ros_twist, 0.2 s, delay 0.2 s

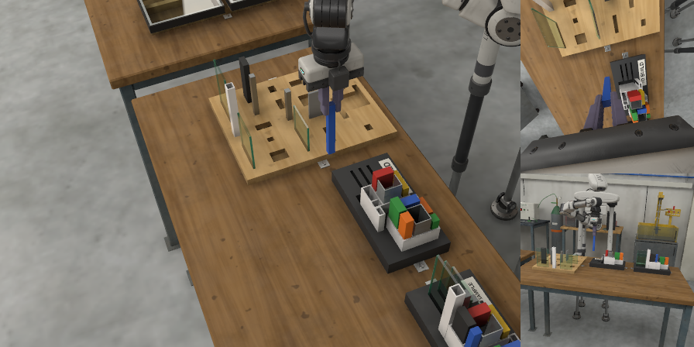R 720 34 244, 0 0 -100, -99 13 0, 14. Base. Camera 1192 811 1071, -25 -62 -74, -89 45 -8

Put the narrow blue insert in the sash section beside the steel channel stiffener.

twist: {linear: {x: -0.044, y: 0.208, z: -0.007}, angular: {x: 0.00, y: 0.00, z: 0.00}}
gripper: {position: 0.000}
cmd_vel: {linear: {x: 0.000, y: 0.000}, angular: {z: 0.00}}
